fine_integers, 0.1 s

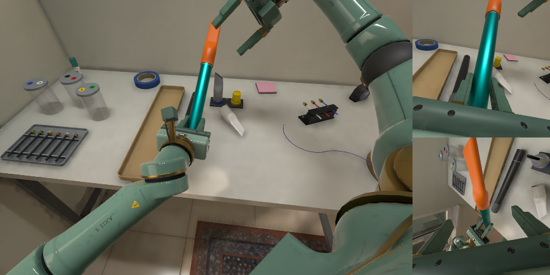R 557 -429 293, 33 64 -69, -8 -71 -70, 110. L 499 -264 136, 62 -74 -25, -77 -64 -4, 31. Camera 177 -50 489, 54 -42 -73, -62 -79 0
55748,-42919,29299,-23496,2629,-3644,11000,49929,-26406,13613,19338,-9449,15282,3090

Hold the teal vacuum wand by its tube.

55834,-42697,29091,-23494,2662,-3662,11000,49911,-26334,13820,18597,-9512,15720,19
